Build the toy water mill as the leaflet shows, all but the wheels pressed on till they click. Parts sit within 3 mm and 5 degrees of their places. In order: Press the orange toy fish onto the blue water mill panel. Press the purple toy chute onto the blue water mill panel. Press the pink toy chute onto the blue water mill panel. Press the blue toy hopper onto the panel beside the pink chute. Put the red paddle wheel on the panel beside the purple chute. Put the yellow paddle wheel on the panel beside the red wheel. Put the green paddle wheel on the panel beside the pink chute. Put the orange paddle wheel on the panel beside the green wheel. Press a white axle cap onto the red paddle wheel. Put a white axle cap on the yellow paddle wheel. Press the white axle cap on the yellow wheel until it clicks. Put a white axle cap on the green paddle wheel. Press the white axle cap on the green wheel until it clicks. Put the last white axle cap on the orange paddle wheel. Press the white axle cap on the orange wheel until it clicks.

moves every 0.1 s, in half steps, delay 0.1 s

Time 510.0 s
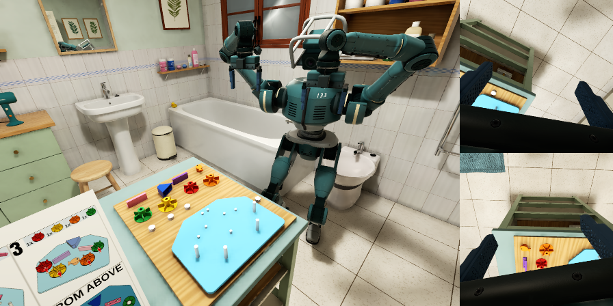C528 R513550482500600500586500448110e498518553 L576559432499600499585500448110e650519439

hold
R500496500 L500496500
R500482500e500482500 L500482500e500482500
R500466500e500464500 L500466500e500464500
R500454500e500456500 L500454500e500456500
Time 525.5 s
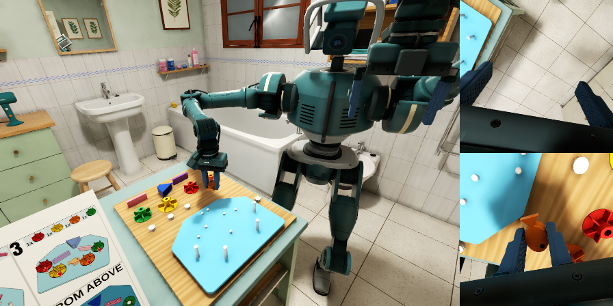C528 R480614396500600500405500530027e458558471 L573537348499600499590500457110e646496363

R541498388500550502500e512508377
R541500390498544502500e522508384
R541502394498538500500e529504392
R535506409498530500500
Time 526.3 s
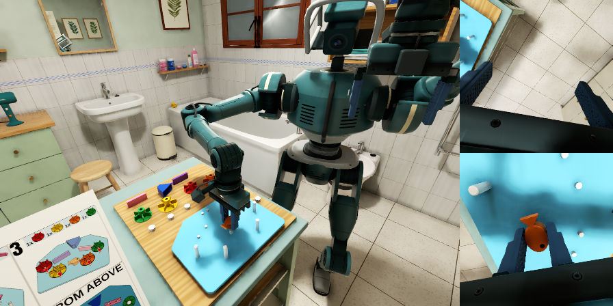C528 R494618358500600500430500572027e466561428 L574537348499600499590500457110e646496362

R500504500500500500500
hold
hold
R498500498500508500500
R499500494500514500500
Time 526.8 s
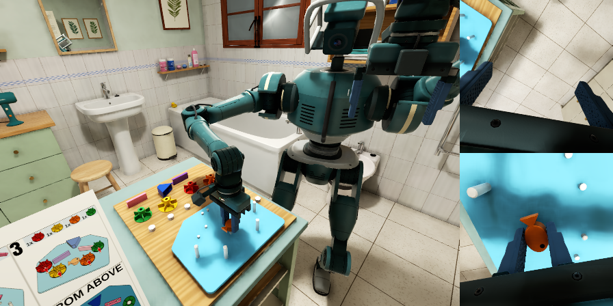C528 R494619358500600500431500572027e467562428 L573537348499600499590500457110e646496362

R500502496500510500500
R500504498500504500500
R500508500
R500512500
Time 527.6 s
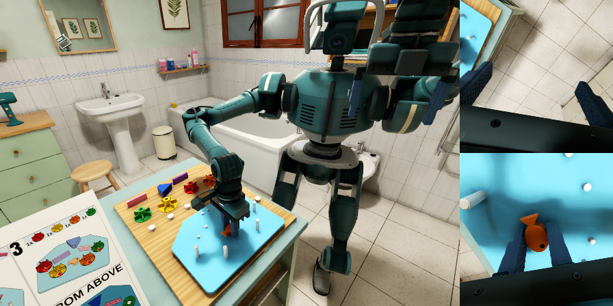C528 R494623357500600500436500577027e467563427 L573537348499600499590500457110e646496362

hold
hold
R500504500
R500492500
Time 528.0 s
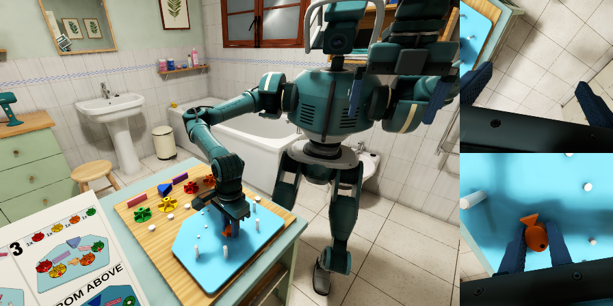C528 R494623357500600500436500577027e467564427 L574537349499600499590500457110e646496362

R500490500
hold
hold
hold
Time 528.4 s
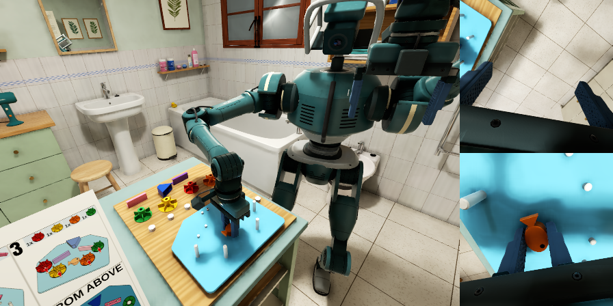C528 R494623358500600500436500577027e467563427 L573537348499600499590500457110e646496362

R500502500
R500506500500500500516
hold
R500502500
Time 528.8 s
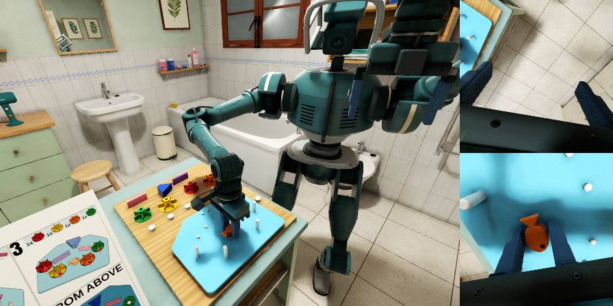C528 R494623357500600500436500577036e467564427 L573537348499600499590500457110e646496362

hold
R500498502
R500480502
R498458504
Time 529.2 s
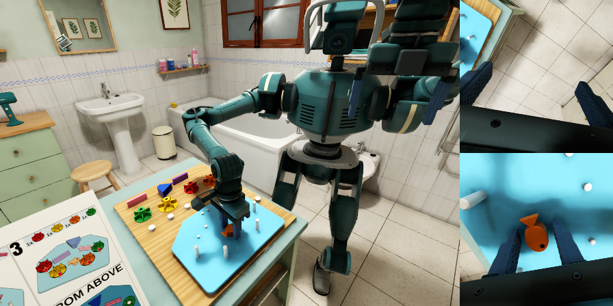C528 R494623358500600500436500577043e467564427 L573537348499600499590500457110e646496362

R488438519
R472434539500500500483
R451454565
R437480588500498498500
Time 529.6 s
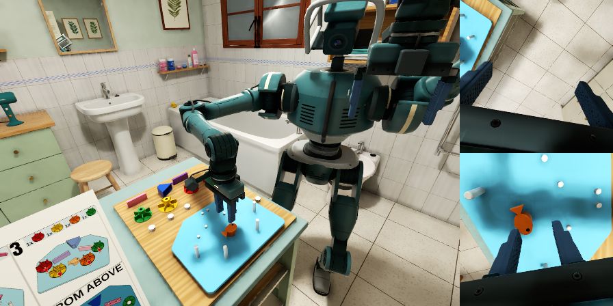C528 R490610363500600499436500577037e464559432 L574537348499600499590500457110e646496362

R432496598502496498500
R432500598
R432502598500496500500
R432502598
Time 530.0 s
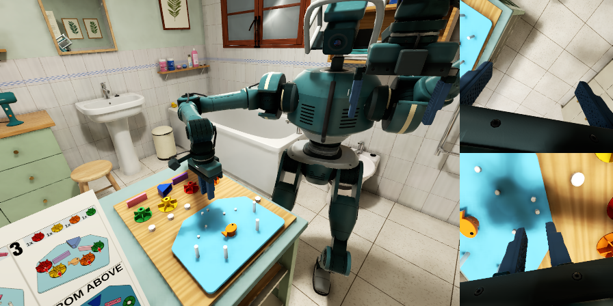C528 R475609384500600500434500575026e458557454 L573537348499600499590500457110e646496362

R432502598
R432500596500496500500
R430502597
R430502597502498500500
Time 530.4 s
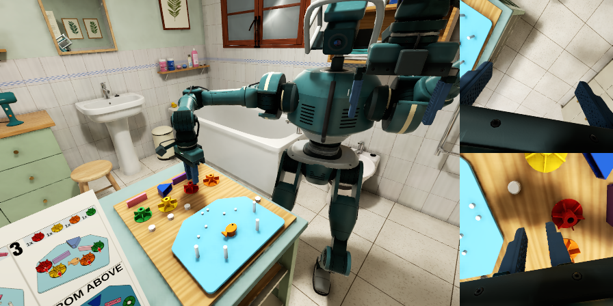C528 R460609405500600499432500573026e458555478 L573537348499600499590500457110e646496362

R432502594502498500500
R437508588500498498500
R451524569
R465538547
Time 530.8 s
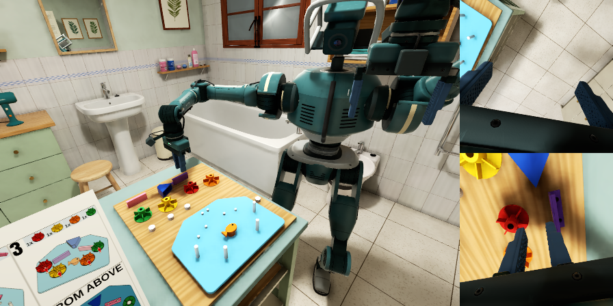C528 R445610425500600500431501573026e464552496 L573537348499600499590500457110e646496362

R484540522
R495532506
R500518500
hold
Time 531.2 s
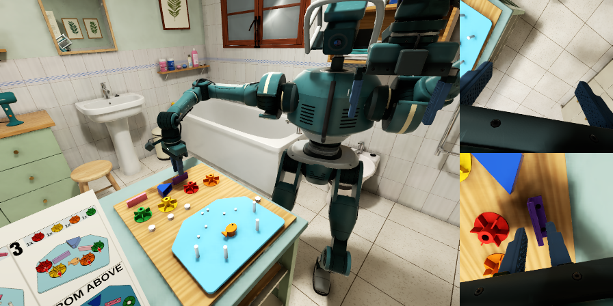C528 R442618430501600500431500572026e466551500 L573537348499600499590500457110e646496362

hold
hold
R500520498
R502538498
R502542500
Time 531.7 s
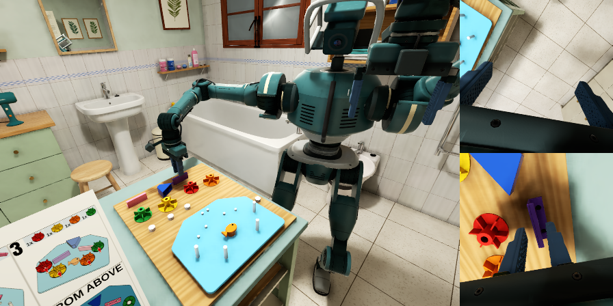C528 R442619429500600500431500572026e466552499 L574537348499600499590500457110e646496362

R500532500500500502474
R500518500
R500508500
hold
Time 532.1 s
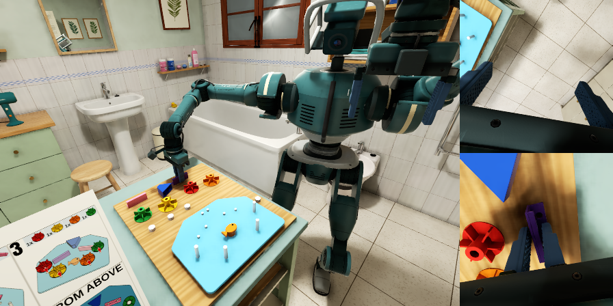C528 R443626429500600500431500572012e465552498 L573537348499600499590500457110e646496362

hold
R500480500
R502456496
R513440471500496500500
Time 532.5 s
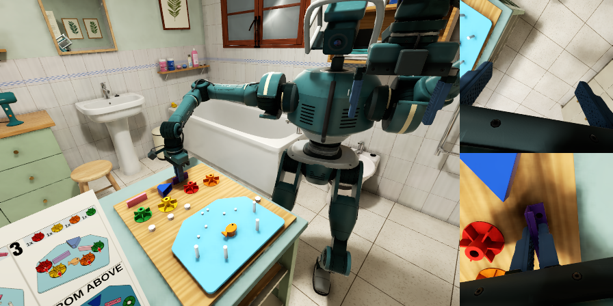C528 R443625429500600500431500572008e465552499 L573537348499600499590500457110e646496362

R526436444500494500500
R536450417502490500500
R544470400500486500500
R549486392500484500500e469512404
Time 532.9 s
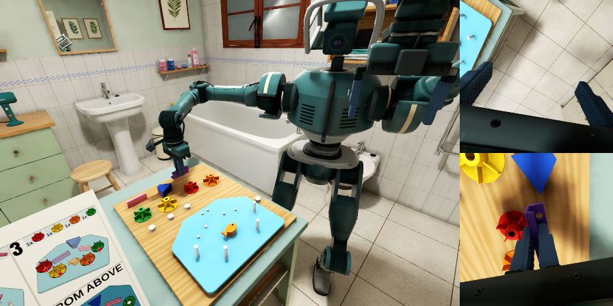C528 R448613418500600500428500569008e462554492 L573537348499600499590500457110e646496362

R549492390500484500500e476508397
R549496388500482500500e483504392
R549500390500482500500e493510391
R549498390500482500500e501506390
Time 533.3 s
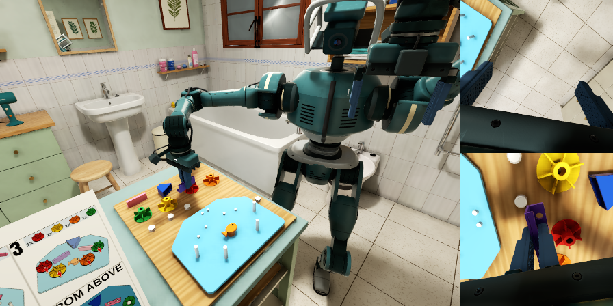C528 R459611395500600501420500560008e457556469 L573537348499600499590500457110e646496362

R549500390498482500500
R547504392498484502500
R546510398500488502500
R538524419500492500500
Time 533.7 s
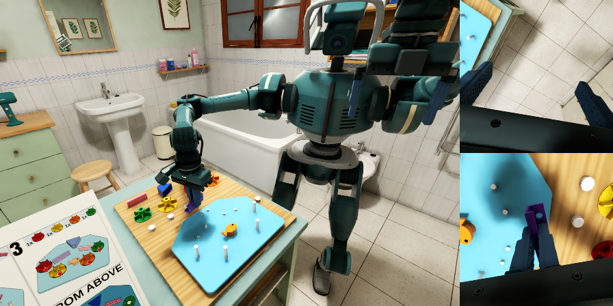C528 R469611371500600500413500549008e460557445 L573537348499600499590500457110e646496363

R526536444498494500500
R511538471
R503532490
R500518500
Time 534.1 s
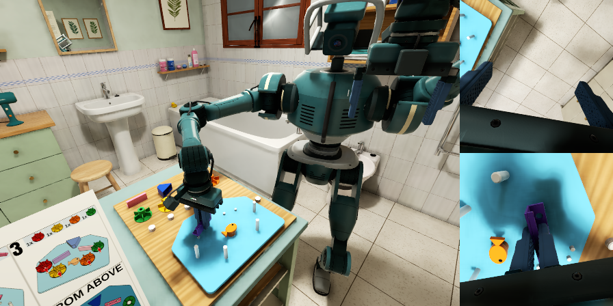C528 R476618358500600500410500545008e464560432 L573537348499600499590500457110e646496363

R500506502
hold
hold
R498500500
R498502502
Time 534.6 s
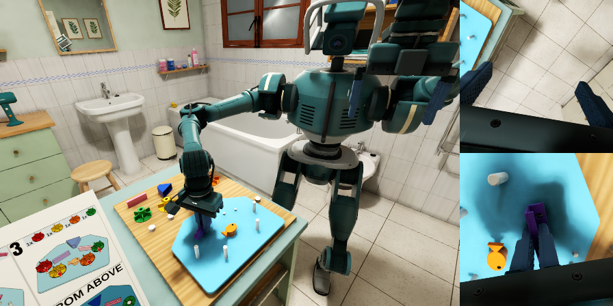C528 R476620358500600500411500545008e464561432 L573537348499600499590500457110e646496363

R498506502
R500510500
R500514500
R500516500
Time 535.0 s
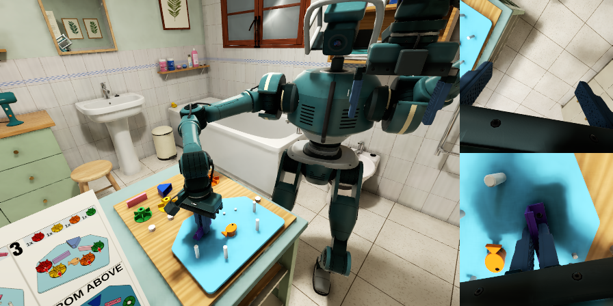C528 R475621358500600500411500545008e464562432 L573537348499600499590500457110e646496363

R500524500
R500526500
R500526500
R500522500
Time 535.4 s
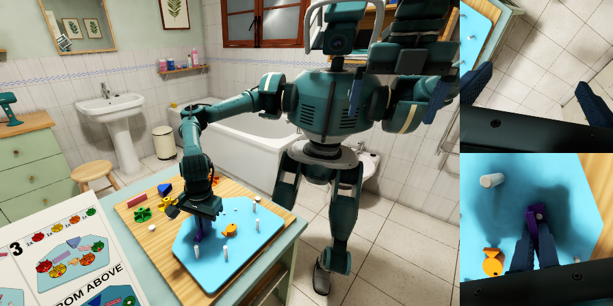C528 R475623358500600499411501545008e464563432 L574537349499600499590500457110e646496363

R500508500
R500494500
R500490500
hold
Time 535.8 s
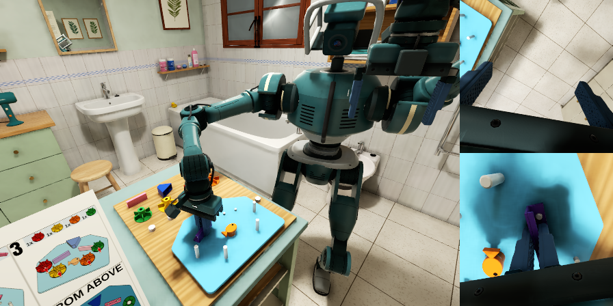C528 R475623358500600499411500545008e464563432 L573537348499600499590500457110e646497363

hold
hold
R500502500
R500508500500498500516
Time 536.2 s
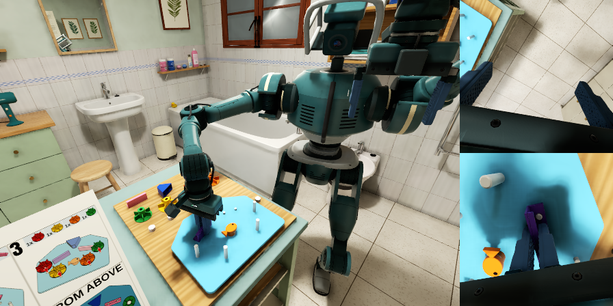C528 R475622358500600500411500545008e464562432 L573537348499600499590500457110e646496363

hold
hold
R500502500
R500498500
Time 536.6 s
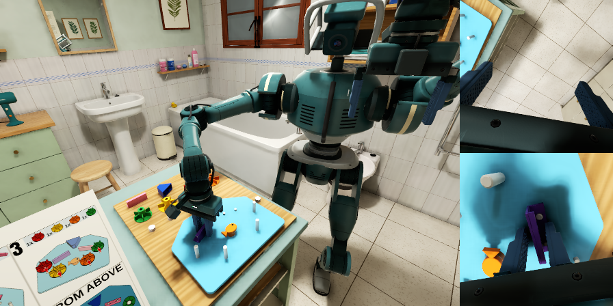C528 R475623358500600500410500544024e464563432 L573537348499600499590500457110e646496363

R500480500
R498458502
R478444516500504500500
R453442531500506500503
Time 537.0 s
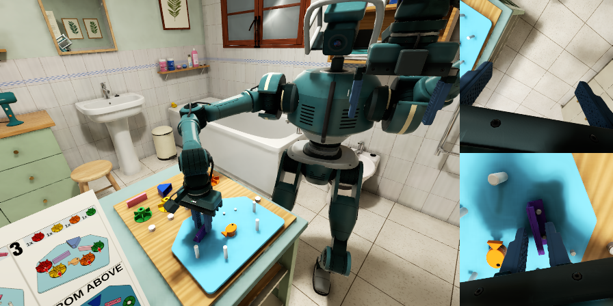C528 R475617358500600500410500544024e464561432 L573537348499600499590500457110e646496363

R427458547500510500500
R410478557500514498500
R401492562500516498500
R397498562500518500500
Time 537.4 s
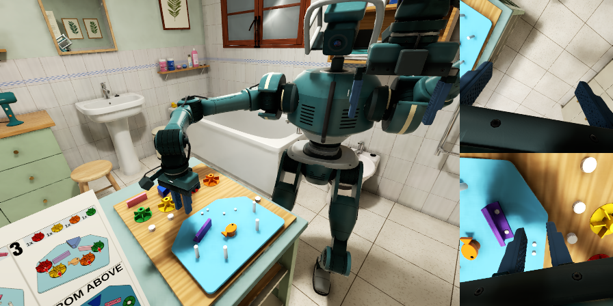C528 R458610369500600500415500552027e460557442 L573537348499600499590500457110e646496363

R399500562500520500500
R399500562500522500500
R399500562500520500500e495490534
R399502562500518500500
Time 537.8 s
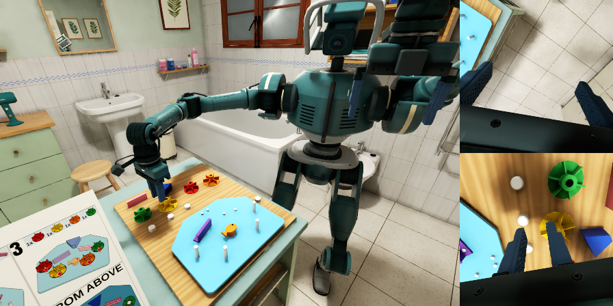C528 R436609383501600500423501564027e458557453 L573537348499600499590500457110e646496363

R401506560500516502500
R406512559502516502500
R425522547500510502500
R449534531500506500500
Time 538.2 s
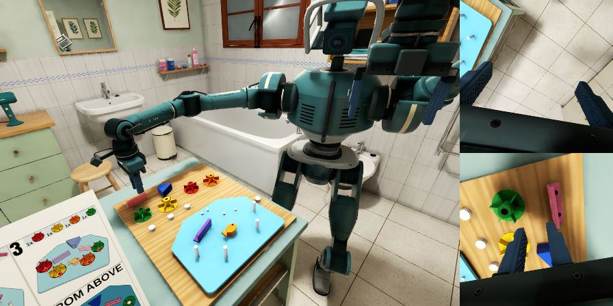C528 R415611396500600500432500573027e457556457 L573537348499600499590500457110e646496362

R472536515
R492530503
R500518500500500502500
hold
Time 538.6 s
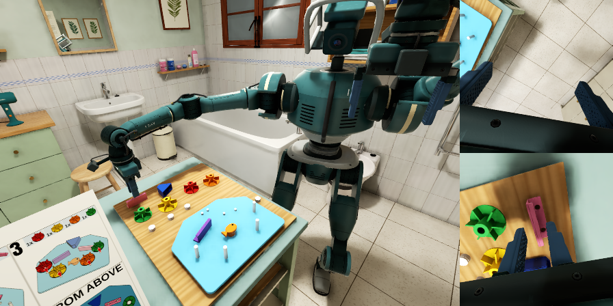C528 R410618399501600500433500574027e458558456 L573537348499600499590500457110e646496362

hold
hold
R502520496500498500500
R502538496500496500500
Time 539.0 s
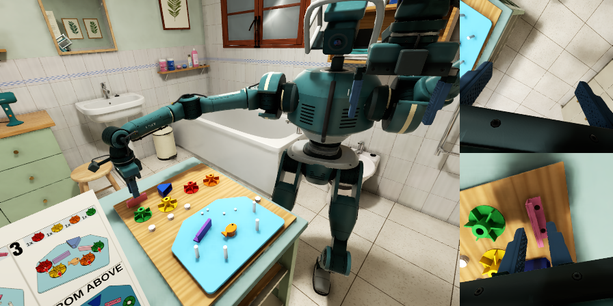C528 R410619399500600500433500574027e458559456 L573537348499600499590500457110e646496362

R502542498500496500500
R500532500500498500473
R500518500
R500508498
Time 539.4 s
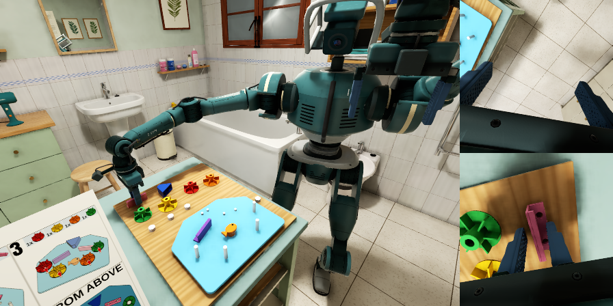C528 R410627398500600500431500572023e458561455 L573537348499600499590500457110e646496362

hold
hold
hold
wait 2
R500478500
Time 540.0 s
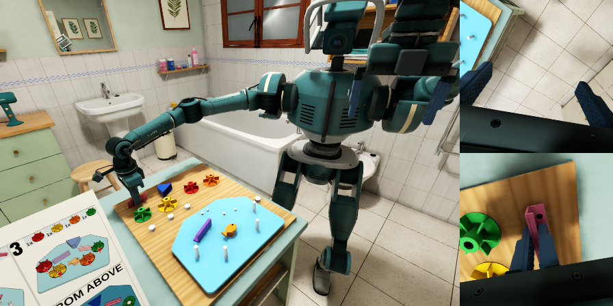C528 R410627398500600500431500573008e458562455 L573537348499600499590500457110e646496362

R508456499
R539446492500502500500
R574452481500506500500
R601468474500510500500
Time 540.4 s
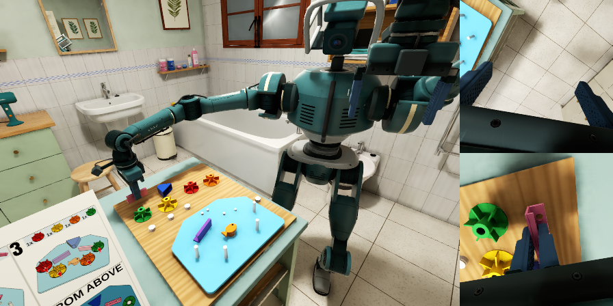C528 R414620397500600500432500573008e458559458 L573537348499600499590500457110e646496362

R614484469500514498500
R620496470502516498500
R622500468502516498500e500496500
R622502468500516498500
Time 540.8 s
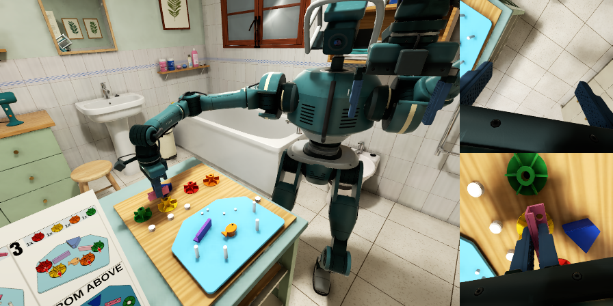C528 R437615391499600500439499579008e457558463 L573537348499600499590500457110e646496362

R622502468500518498500
R622502468500518498500
R620500468500516498500
R618502468500516500500
